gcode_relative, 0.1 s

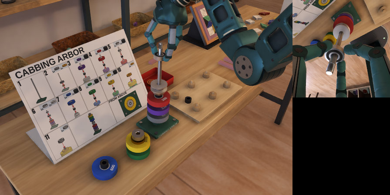R 514 -93 282, 3 16 -99, -95 -31 -8, 32, tips 0 -28 152, 12 7 148, -26 15 152. Base. Camera 78 521 694, 50 -61 -61, -77 -64 0

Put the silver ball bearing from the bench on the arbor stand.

G91 G1 X-0.7 Y0.3 Z-12.7 A3.4 B-0.5 C0.1 S16.9
M100 (middle) 0.9 0.0 0.0
